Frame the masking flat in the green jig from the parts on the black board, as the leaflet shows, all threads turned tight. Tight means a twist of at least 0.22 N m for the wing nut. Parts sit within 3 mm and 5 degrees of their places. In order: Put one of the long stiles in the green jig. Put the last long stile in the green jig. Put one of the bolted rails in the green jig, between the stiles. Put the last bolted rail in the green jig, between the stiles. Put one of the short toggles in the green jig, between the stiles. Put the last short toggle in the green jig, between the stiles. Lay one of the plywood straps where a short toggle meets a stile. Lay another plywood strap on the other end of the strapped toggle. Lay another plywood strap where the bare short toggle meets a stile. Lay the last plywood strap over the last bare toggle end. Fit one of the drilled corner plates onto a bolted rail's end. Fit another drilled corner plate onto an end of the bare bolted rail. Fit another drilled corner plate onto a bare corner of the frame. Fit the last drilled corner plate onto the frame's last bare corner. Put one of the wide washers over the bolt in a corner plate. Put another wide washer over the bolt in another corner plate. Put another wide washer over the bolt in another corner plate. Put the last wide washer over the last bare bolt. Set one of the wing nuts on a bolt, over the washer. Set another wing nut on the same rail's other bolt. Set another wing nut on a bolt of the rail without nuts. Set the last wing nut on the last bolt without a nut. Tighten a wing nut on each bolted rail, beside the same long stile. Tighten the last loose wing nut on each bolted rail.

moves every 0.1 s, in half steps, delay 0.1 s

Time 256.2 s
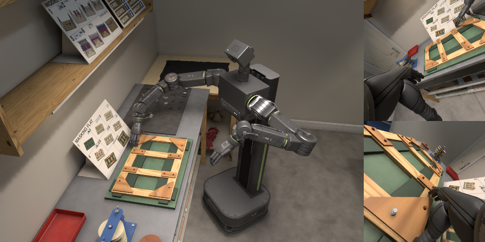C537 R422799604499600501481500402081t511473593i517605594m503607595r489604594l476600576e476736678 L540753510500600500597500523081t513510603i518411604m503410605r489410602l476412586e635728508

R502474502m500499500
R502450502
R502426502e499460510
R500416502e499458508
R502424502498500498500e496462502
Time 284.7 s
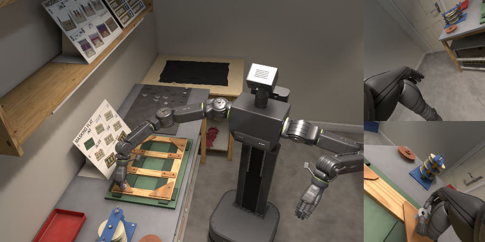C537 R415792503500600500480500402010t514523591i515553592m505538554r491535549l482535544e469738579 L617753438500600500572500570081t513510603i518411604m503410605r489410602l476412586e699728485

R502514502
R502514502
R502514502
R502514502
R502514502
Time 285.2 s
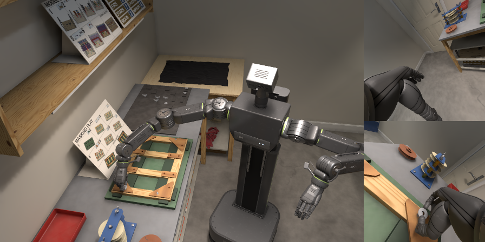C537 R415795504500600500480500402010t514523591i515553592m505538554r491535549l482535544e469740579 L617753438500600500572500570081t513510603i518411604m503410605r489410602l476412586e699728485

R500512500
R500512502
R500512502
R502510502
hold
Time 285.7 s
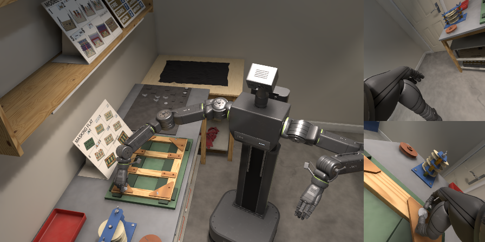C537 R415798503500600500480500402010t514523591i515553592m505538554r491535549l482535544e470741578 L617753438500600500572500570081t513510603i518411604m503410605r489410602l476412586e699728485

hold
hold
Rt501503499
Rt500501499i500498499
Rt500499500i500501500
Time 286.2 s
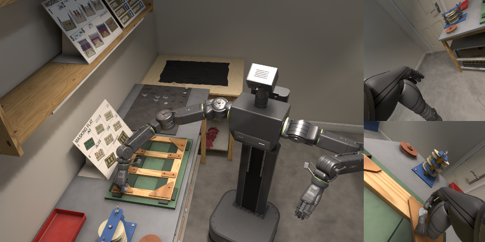C537 R416799503500600500480500402010t514523591i515553592m505538554r491535549l482535544e470741578 L617753438500600500572500570081t513510603i518411604m503410605r489410602l476412586e699728485

hold
Rt500498500i500502500
Rt499495500i499506500m500500502r500500501l500500501
Rt499493500i499509500m500499504
Ri499507500m500499505r500500502l500498504
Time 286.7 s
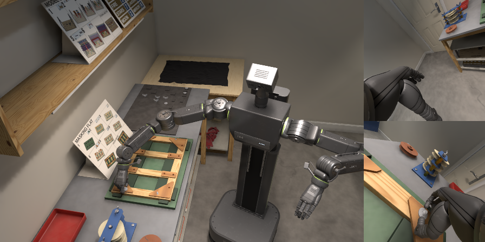C537 R416799503500600500480500402015t514520591i514557592m505537555r491535549l482535544e470741578 L617753438500600500572500570081t513510603i518411604m503410605r489410602l476412586e699728485

Rt500497500m500500505r500498503
Rm500500504r500498503l500499503
Rm500500503r500498503
R500482502r500500502l501500501
R500462504l501500501
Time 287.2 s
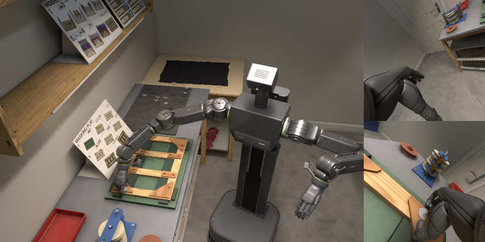C537 R416799503500600500480500402022t513516591i514563592m505537562r491533553l481533548e470741578 L617753438500600500572500570081t513510603i518411604m503410605r489410602l476412586e699728485

R503432514500504500500r500500501
R505410530500510500500r500500501l500500501
R508414563500522500500e497454587
R512434599500532500500r500501501e506456618
R515464627500542500500e518458639
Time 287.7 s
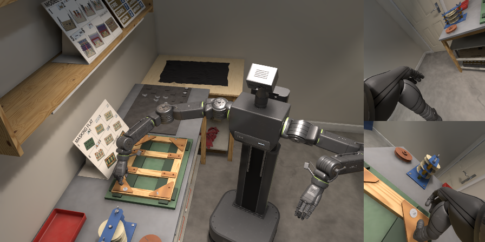C537 R416785509499600500473500404022t513516591i514563592m505537562r492533555l482533550e469736586 L617753438500600500572500570081t513510603i518411604m503410605r489410602l476412586e699728485

R516482639500546498500
R518494643500548498500
R519498645500548498500
R519500645500548498500
R517500645500548498500
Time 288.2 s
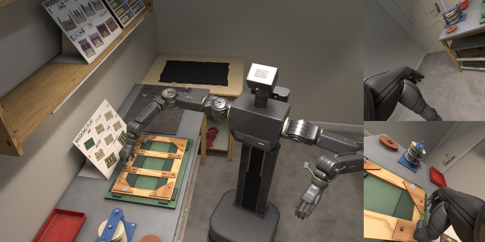C537 R419782537499600500444499417022t513516591i514563592m505537562r492534555l482533550e475728613 L617753438500600500572500570081t513510603i518411604m503410605r489410602l476412586e699728485

R517500645500548498500
R517500645502548498500e565468586
R517500645500548498500e570468581
R517500645500550498500e569472571
R517498645500550500500e573472567
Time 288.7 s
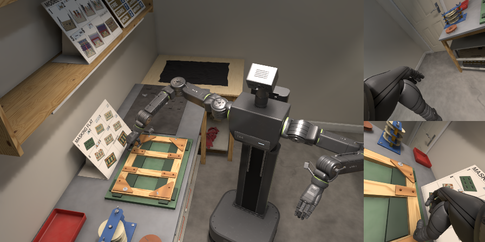C537 R422782566500600500419499441022t513516591i514563592m505537562r492534555l482533550e488721633 L617753438500600500572500570081t513510603i518411604m503410605r489410602l476412586e699728485

R516498643502548500500e572474559
R519498645502548500500e572478553
R519500645502548498500
R516498643500548498500
R516500643500548500500
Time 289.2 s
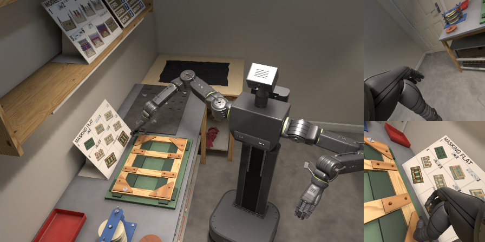C537 R425782595500600500404500472022t513516591i514563592m505537562r492534555l482533550e503716646 L617753438500600500572500570081t513510603i518411604m503410605r489410602l476412586e699727485

R516500643500548500500
R516500643502548500500
R517498645502550500500e555494523
R516498643502550500500
R516498643500550500500
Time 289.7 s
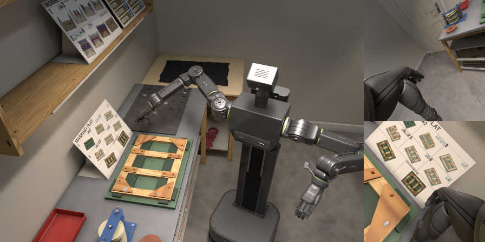C537 R428782625500600500400500506022t513516591i514563592m505537562r492534555l482533550e515712652 L617753438500600500572500570081t513510603i518411604m503410605r489410602l476412586e699727485

R516498643500548500500
R516498643500548500500
R516500643502548500500
R518500643502548500500
R524500640502548500500e515508507
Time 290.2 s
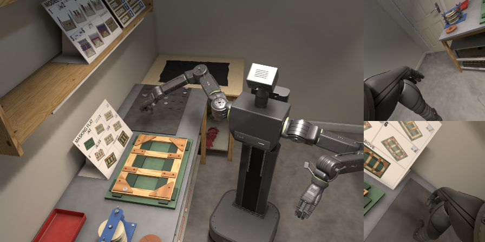C537 R432782654500600499408500539022t513516591i514563592m505537562r492534555l482533550e523712654 L617753438500600500572500570081t513510603i518411604m503410605r489410602l476412586e699728485

R534498639502548500500e519510508
R544498636502550500500
R554498633502548500500
R559500631502548500500
R561500629502548500500
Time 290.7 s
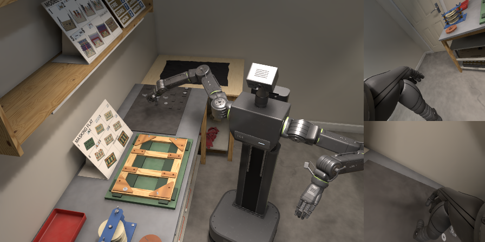C537 R440782682500600500427500568022t513516591i514563592m505537562r492534555l482533550e527713656 L617753438500600500572500570081t513510603i518411604m503410605r489410602l476412586e699727485

R563500628502548500500
R563500628502548500500
R563500628502546500500
R560518619500544500500
R555544607502540500500
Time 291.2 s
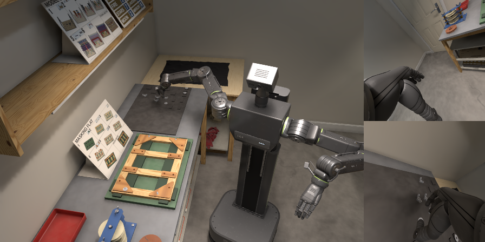C537 R452782708500600500453500588022t513516591i514563592m505537562r492534555l482533550e529716657 L617753438500600500572500570081t513510603i518411604m503410605r489410602l476412586e699727485

R538574577502530500500
R521594544
R508590517
R500572504
R498542500
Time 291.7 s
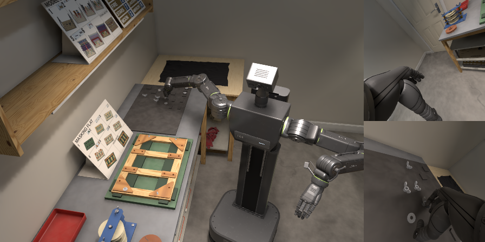C537 R459797721500600500468500595022t513516591i514563592m505537562r492534555l482533550e525729656 L617753438500600500572500570081t513510603i518411604m503410605r489410602l476412586e699727485

R498520498
hold
hold
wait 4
R500500498
hold
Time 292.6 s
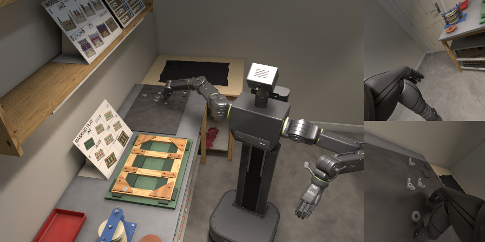C537 R459801721500600500468500595022t513516591i514563592m505537562r492534555l482533550e523732656 L617753438500600500572500570081t513510603i518411604m503410605r489410602l476412586e699727485

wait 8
R500504498
R500508496
R498512496
R498514498
R500514498
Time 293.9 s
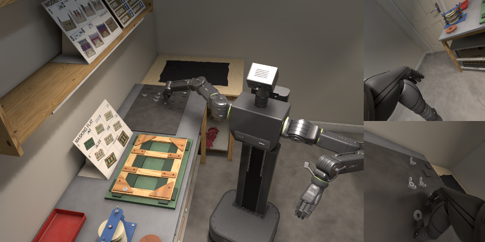C537 R458803720500600500468500595022t513516591i514563592m505537562r492534555l482533550e523733655 L617753438500600500572500570081t513510603i518411604m503410605r489410602l476412586e699727485

R500514498
R500514498498500500500
R500514498
R500512500
R500514500
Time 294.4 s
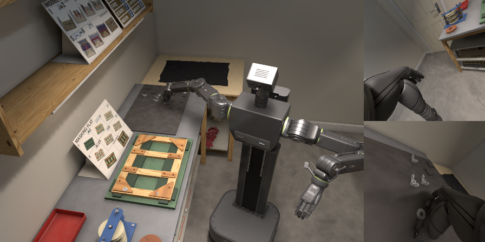C537 R458806720500600499468501595022t513516591i514563592m505537562r492534555l482533550e522736655 L617753438500600500572500570081t513510603i518411604m503410605r489410602l476412586e699727485

R500514500
R500512500
hold
R500498500
R500498498
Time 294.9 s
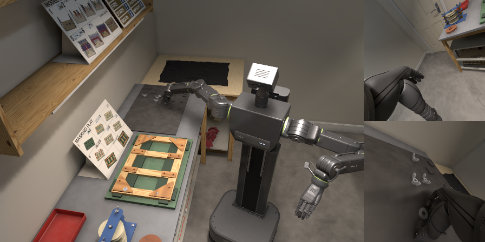C537 R458808721500600500468500595022t513516591i514562591m505537562r492534555l482533550e521738654 L617753438500600500572500570081t513510603i518411604m503410605r489410602l476412586e699727485

hold
hold
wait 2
Rt500503500i500497500
R502500500t501505500i501495500
hold
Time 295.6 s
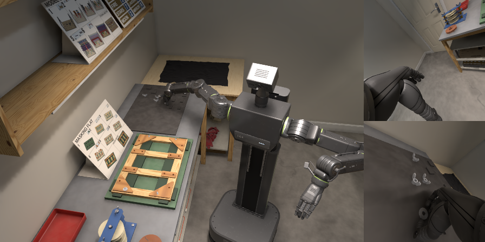C537 R458808720500600499468501595020t513517591i514561592m505537562r492534555l482533550e521737654 L617753438500600500572500570081t513510603i518411604m503410605r489410602l476412586e699727485

Rt501504500i501495500
Rt500502500i500495500
Rt500502500i500495500
Rt500502500i500495500
Rt500503500i500495500
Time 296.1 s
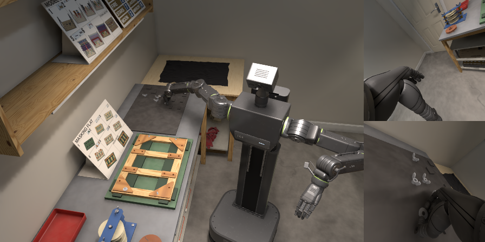C537 R458808720500600499468501595011t514522591i515554591m505537562r492534555l482533550e521737654 L617753438500600500572500570081t513510603i518411604m503410605r489410602l476412586e699727485

Ri500497500
Rt500501499i500498499
Rt500503498i501496498m500500497r500500498l501500498
hold
Rt500505498i501494498r500500497
Rm500500497l500500498
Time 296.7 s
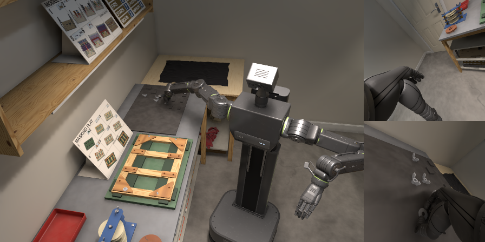C537 R458808720500600499468501595010t515523591i515553592m505537560r492534554l482533548e521737654 L617753438500600500572500570081t513510603i518411604m503410605r489410602l476412586e699727485

R500502498r500500498
Rm500500497r500500498l500500498
hold
R500502500m500500498r500500498l500501498
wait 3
R500494500m500501499r500501499l500501499
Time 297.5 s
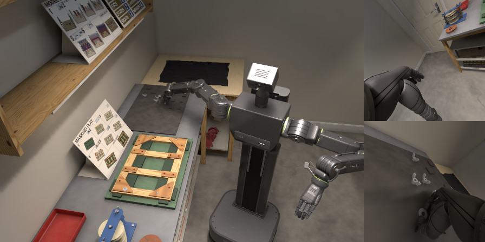C537 R458808720500600499468501595010t515523591i515553592m505537555r492534550l482534545e521737654 L617753438500600500572500570081t513510603i518411604m503410605r489410602l476412586e699727485

R500486500
R500480500
R500474500
R500462498i501494497r500501499
R500444498502500500500
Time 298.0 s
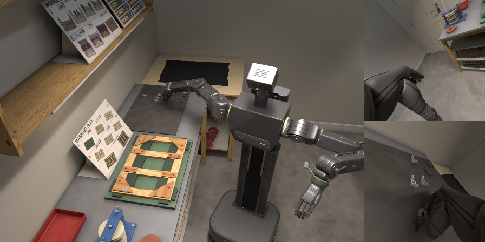C537 R458805720500600499468501595010t515523591i515553593m505538554r492534549l482535544e522735655 L617753438500600500572500570081t513510603i518411604m503410605r489410602l476412586e699727485

R499416494
R495394486502496500500
R479396456500484500500
R460414424500472500500
R445446395500462500500
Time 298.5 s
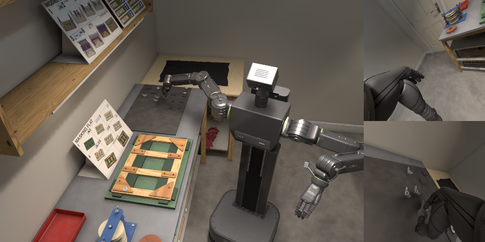C537 R456787717500600501464500593010t515523591i515553592m505538554r492535548l482535544e526724657 L617753438500600500572500570081t513510603i518411604m503410605r489410602l476412586e699727485

R438472380500456500500
R433490370498452500500
R432498368498452500500
R432500368498450500500
R432500366498450500500
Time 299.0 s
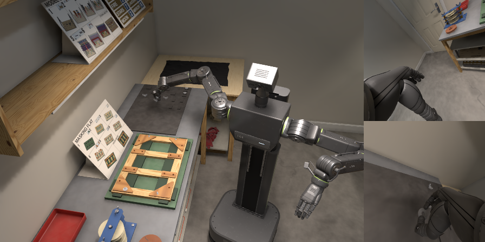C537 R443782693500600501438499578010t515523591i515553592m505538554r492535548l482535544e528716657 L617753438500600500572500570081t513510603i518411604m503410605r489410602l476412586e699727485

R434500366498450500500
R438500365498450500500
R454500362498450500500
R474500358498448500500
R493500354498446500500
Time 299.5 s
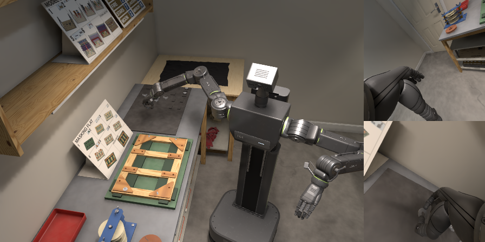C537 R431782666500600501415500552010t515523591i515553592m505538554r492535548l482535544e523715655 L617753438500600500572500570081t513510603i518411604m503410605r489410602l476412586e699727485

R509500354498446500500
R521500353500446500500
R526500355498446500500
R528500355498446500500
R528500355498446500500
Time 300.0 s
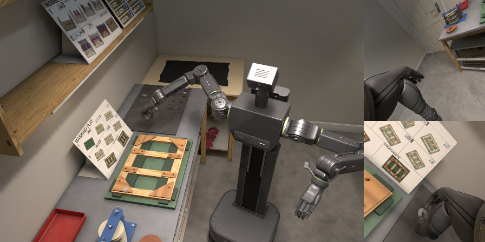C537 R433782636500600501401500517010t515523591i515553592m505538554r492535548l482535544e523712655 L617753438500600500572500570081t513510603i518411604m503410605r489410602l476412586e699727485

R528500355498446500500
R530500354498446498500
R530500354498446498500e465504487
R528500355498446498500e456508484
R528500355498446500500e450512481
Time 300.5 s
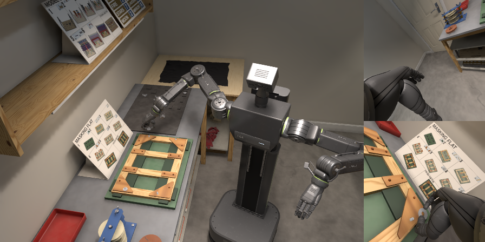C537 R439782606500600501402500479010t515523591i515553592m505538554r492535548l482535544e519711653 L617753438500600500572500570081t513510603i518411604m503410605r489410602l476412586e699727485

R528498355498446500500e443510478
R528500357498446500500e435510468
R528500357498446500500e428514461
R528500357500446500500e423522455
R528498357500446500500
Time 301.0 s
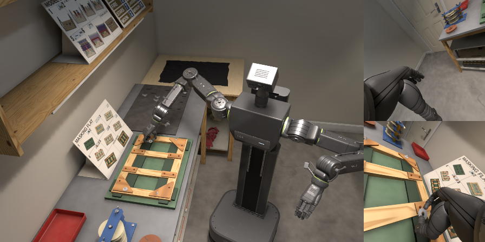C537 R444782577499600501417500445010t515523591i515553592m505538554r492535548l482535544e507714648 L617753438500600500572500570081t513510603i518411604m503410605r489410602l476412586e699727485

R530498356498448500500
R528498357498448500500
R530500356498448500500
R528500357498446500500
R528500358498446500500
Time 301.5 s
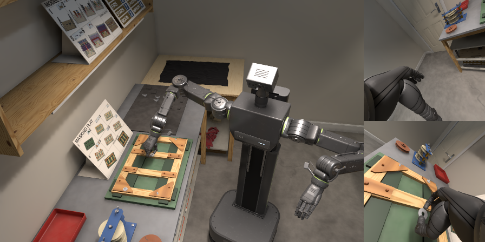C537 R449782547499600501443500418010t515523591i515553592m505538554r492535548l482535544e490719636 L617753438500600500572500570081t513510603i518411604m503410605r489410602l476412586e699727485

R528498358498446500500
R530498358498448500500t499504498i502493496
R530498358500448500500
R530496356498448500500
R528500360498448500500
